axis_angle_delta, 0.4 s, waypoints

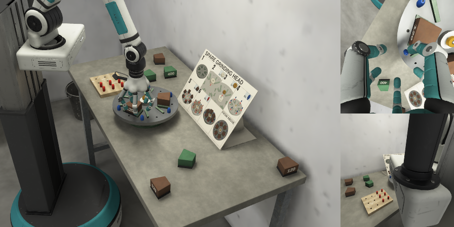R 446 -124 169, 0 0 -100, 96 29 0, 80, tips 0 -48 146, 45 -15 146, 28 39 147, -28 38 146, -45 -15 146. Base. Camera 629 -1442 1082, -3 81 -58, 100 5 2

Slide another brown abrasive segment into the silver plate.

position: 5.2 -13.9 -3.8; rotation: -0.01 -0.02 -1.00 10.1; gripper: 7.9; thumb: 0.0 0.0 0.0; index: 0.0 0.0 0.0; middle: 0.0 0.0 0.0; ring: 0.0 -0.1 0.0; little: 0.0 0.0 0.0
base: 0.0 0.0 0.0
